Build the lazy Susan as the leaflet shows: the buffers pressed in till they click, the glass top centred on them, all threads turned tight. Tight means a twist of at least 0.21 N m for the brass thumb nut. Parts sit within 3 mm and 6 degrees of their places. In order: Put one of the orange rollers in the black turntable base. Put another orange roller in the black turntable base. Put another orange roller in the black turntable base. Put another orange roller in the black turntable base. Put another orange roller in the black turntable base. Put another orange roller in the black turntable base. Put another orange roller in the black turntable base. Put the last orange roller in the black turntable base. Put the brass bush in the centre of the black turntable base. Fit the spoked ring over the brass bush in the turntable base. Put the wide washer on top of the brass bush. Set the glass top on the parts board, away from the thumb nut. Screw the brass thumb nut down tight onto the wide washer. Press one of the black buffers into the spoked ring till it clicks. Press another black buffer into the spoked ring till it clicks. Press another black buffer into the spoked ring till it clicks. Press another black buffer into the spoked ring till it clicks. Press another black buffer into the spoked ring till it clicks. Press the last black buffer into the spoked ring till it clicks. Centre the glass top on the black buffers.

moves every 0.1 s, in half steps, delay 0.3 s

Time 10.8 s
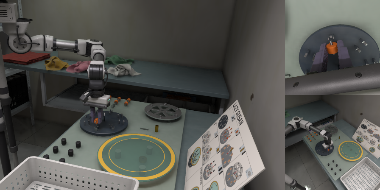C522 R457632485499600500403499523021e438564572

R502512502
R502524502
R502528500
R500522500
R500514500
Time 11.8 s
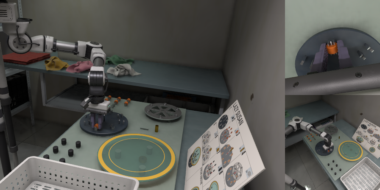C522 R457638485499600500403499523021e437568572

hold
hold
R500500500500500500512
hold
hold
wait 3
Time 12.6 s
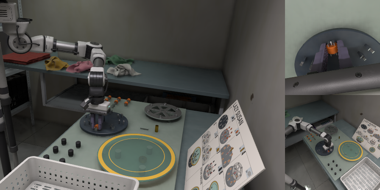C522 R457639485499600500403499523024e437568572

R500488502500500500505
R500462502
R499444518
R496438548
R495452578
R492478596e455490586
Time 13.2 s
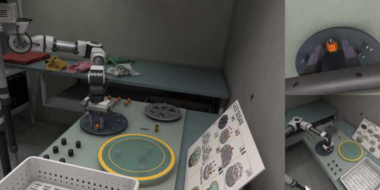C522 R457633485500600500403500523038e437564573

R492496606e447496586
R492500608e439498588
R492500608
R492500608
R494500608502500500500
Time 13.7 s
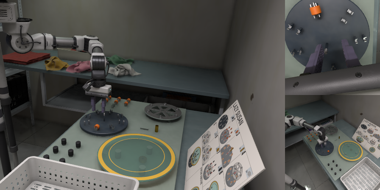C522 R456626508500600499403500523038e425560596

R492502608
R492502608
R492500608
R492506604e420500547
R492518596e427512537
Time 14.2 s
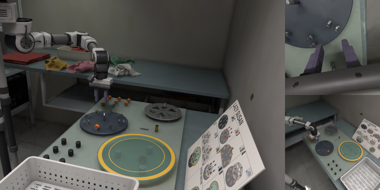C522 R454626537500600500403500523038e404558615

R495528572e445514526
R499532538
R500530512
R502518504
R500508502
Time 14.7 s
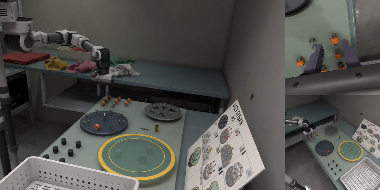C522 R452630561500600499403500523038e388560623

hold
hold
hold
R500522498
R500542498
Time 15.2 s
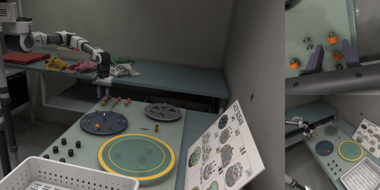C522 R452633561500600500403500523038e388561623

R500544500
R500534500
R500522500
R500512500
hold
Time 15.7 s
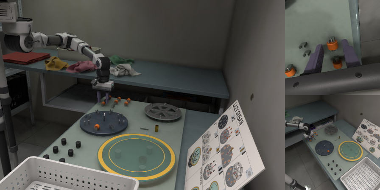C522 R452642561500600500403500523038e389565623

hold
R500500500500500500463
hold
hold
hold
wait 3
